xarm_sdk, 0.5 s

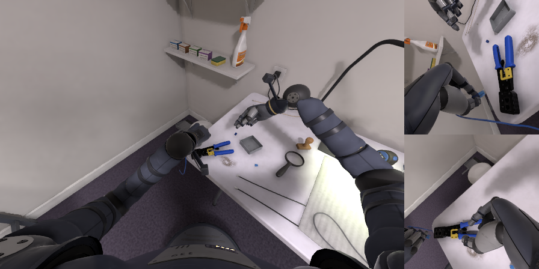R 539 -132 913, -35 71 -61, 87 0 -50, 11, tips 15 28 125, 16 65 126, 6 44 74, -10 40 66, -21 39 60. L 487 37 854, 42 24 -88, -68 72 -13, 0, tips 17 -36 125, 17 -51 126, 6 -45 63, -10 -43 56, -22 -42 51. Base. Head 2 50. Camera 127 3 1323, 65 3 -76, 4 -100 0
right.set_servo_cartesian([538.5, -131.7, 913.2, -140.7, -37.9, 63.4])
right.set_gripper_position(96)
right.move_thumb(15.4, 28.5, 124.7)
right.move_index(15.5, 65.1, 125.6)
right.move_middle(6.5, 43.5, 74.1)
right.move_ring(-10.0, 40.4, 66.0)
right.move_little(-21.5, 39.3, 59.6)
left.set_servo_cartesian([486.9, 37.2, 854.1, -171.7, 27.8, -132.8])
left.set_gripper_position(0)
left.move_thumb(17.1, -35.6, 124.8)
left.move_index(16.5, -51.5, 125.6)
left.move_middle(6.3, -45.3, 62.7)
left.move_ring(-9.8, -42.9, 56.0)
left.move_little(-22.0, -41.9, 50.6)
base.move(0.0, 0.0, 0.0)
head.move(2.4, 49.6)

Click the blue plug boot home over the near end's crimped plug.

right.set_servo_cartesian([538.5, -131.9, 913.2, -140.7, -37.9, 63.4])
right.set_gripper_position(97)
right.move_thumb(15.5, 28.3, 124.8)
right.move_index(15.4, 65.3, 125.6)
right.move_middle(5.7, 43.5, 74.0)
right.move_ring(-10.0, 40.4, 66.1)
right.move_little(-21.2, 39.3, 59.7)
left.set_servo_cartesian([497.6, 20.1, 876.1, -177.1, 12.2, -121.9])
left.move_thumb(19.3, -56.4, 116.6)
left.move_index(19.8, -34.3, 118.6)
left.move_middle(6.4, -44.9, 63.1)
left.move_ring(-10.0, -42.3, 55.8)
left.move_little(-21.3, -41.1, 51.3)
